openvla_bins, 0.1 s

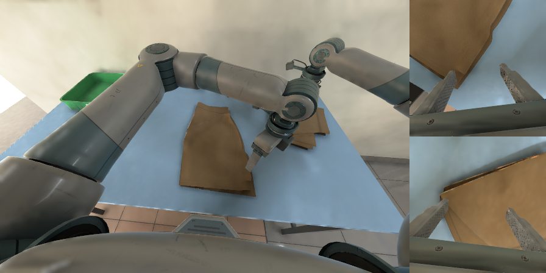R 387 -108 638, 0 61 79, 76 -52 40, 117. L 192 82 491, 0 61 79, 75 -52 40, 89. Base. Head 5 52. Camera 531, 0 -61 -79

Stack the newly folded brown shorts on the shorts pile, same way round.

123 131 127 128 125 125 228 122 126 131 128 126 126 178 128 128 128 128 128
